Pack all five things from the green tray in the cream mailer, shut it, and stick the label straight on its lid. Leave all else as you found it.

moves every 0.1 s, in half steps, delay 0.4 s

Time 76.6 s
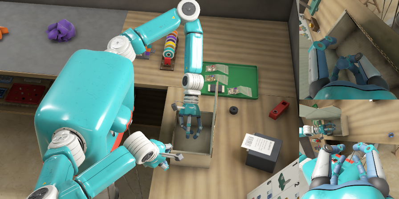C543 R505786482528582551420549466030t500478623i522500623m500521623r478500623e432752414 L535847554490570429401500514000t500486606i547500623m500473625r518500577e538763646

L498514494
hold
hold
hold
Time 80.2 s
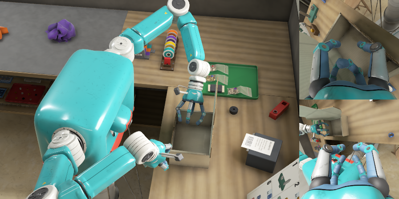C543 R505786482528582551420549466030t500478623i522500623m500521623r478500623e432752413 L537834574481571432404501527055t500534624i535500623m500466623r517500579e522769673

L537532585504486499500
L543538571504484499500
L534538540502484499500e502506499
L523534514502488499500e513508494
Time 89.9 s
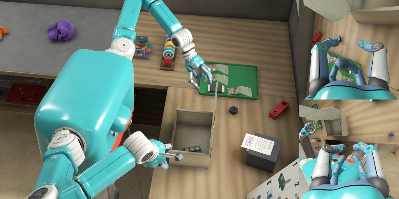C543 R505786482528582551420549466030t500478623i522500623m500521623r478500623e432752413 L556831624548576456433500426060t500537623i540500623m500463623r517500579e481761691

L526526538500462500500
L523528531500462500500
L522530525502464499500
L517524514502470499500
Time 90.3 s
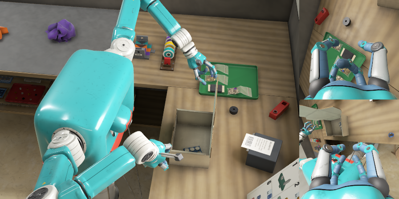C543 R505786482528582551420549466030t500478623i522500623m500521623r478500623e432752413 L562836636559575471456500410060t500537623i540500623m500463623r517500579e482762691

L510518507500480500500
L505508503500490500500
hold
hold
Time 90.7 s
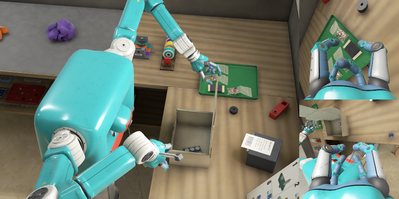C543 R505786482528582551420549466030t500478623i522500623m500521623r478500623e432752413 L567842642564576488481500402060t500537623i540500623m500463623r517500579e489764691

L504512505499496498500
L511530509499494498500
L517542508500494500500
L517546501
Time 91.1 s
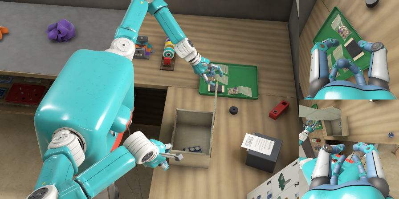C543 R505786482528582551420549466030t500478623i522500623m500521623r478500623e432752413 L569844643565576492488500401060t500537623i540500623m500463623r517500579e491765690

L513538501
L507526502
L504510505
L501502510
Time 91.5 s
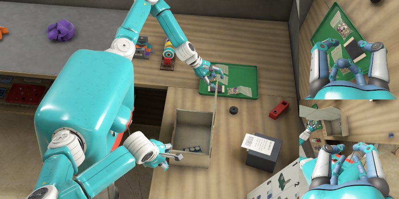C543 R505786482528582551420549466030t500478623i522500623m500521623r478500623e432752413 L571851644565575494491500400060t500537623i540500623m500463623r517500579e497768689

L501498512
L499496513
hold
hold
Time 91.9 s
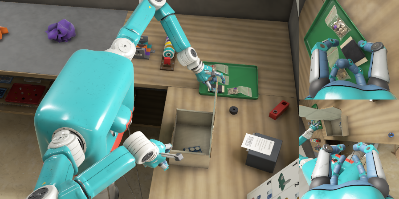C543 R505786482528582551420549466030t500478623i522500623m500521623r478500623e432752413 L573857645565575494491500400060t500537623i540500623m500463623r517500579e500770688

L499500496
L500502492
L500504494
L499504498
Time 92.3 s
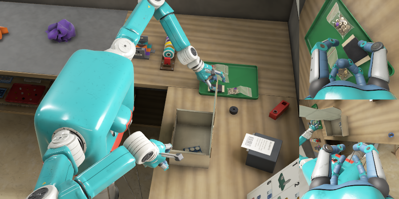C543 R505786482528582551420549466030t500478623i522500623m500521623r478500623e432752413 L573856647566575494491500400060t500537623i540500623m500463623r517500579e499769689

L498504501
L498504501
hold
L500500500
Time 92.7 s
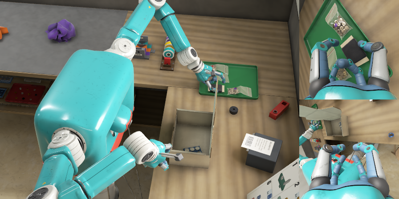C543 R505786482528582551420549466030t500478623i522500623m500521623r478500623e432752413 L573857646566575494491500400060t500537623i540500623m500463623r517500579e500770688

hold
hold
hold
hold
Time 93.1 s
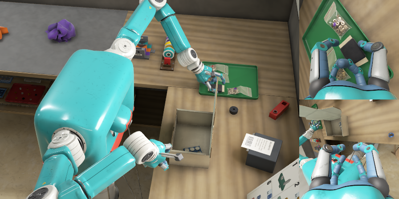C543 R505786482528582551420549466030t500478623i522500623m500521623r478500623e432752413 L573858646566575494491500400060t500537623i540500623m500463623r517500579e500770688

hold
hold
hold
hold
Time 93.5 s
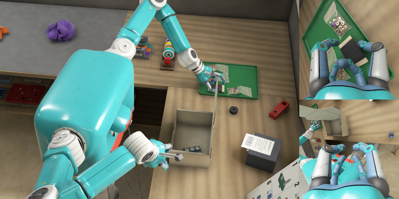C543 R505786482528582551420549466030t500478623i522500623m500521623r478500623e432752413 L573859646566575494491500400060t500537623i540500623m500463623r517500579e501770688

hold
hold
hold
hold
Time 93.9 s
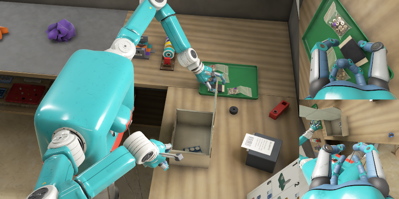C543 R505786482528582551420549466030t500478623i522500623m500521623r478500623e432752413 L573859646565575494491500400060t500537623i540500623m500463623r517500579e501770688

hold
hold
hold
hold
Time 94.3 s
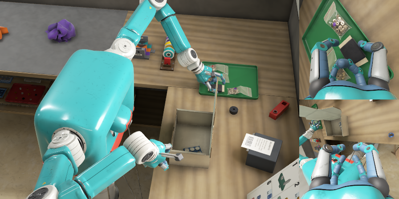C543 R505786482528582551420549466030t500478623i522500623m500521623r478500623e432752413 L573858646566575494491500400060t500537623i540500623m500463623r517500579e501770688

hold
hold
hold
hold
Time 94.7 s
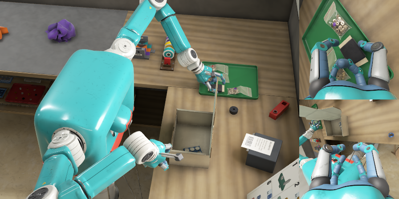C543 R505786482528582551420549466030t500478623i522500623m500521623r478500623e432752413 L573858646566575494491500400060t500537623i540500623m500463623r517500579e501770688

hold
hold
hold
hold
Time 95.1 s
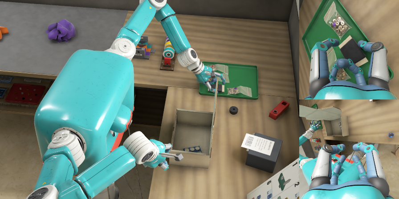C543 R505786482528582551420549466030t500478623i522500623m500521623r478500623e432752413 L573858646566575494491500400060t500537623i540500623m500463623r517500579e501770688

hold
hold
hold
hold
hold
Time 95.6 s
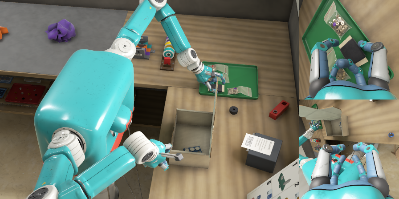C543 R505786482528582551420549466030t500478623i522500623m500521623r478500623e432752413 L573858646566575494491500400060t500537623i540500623m500463623r517500579e501770688

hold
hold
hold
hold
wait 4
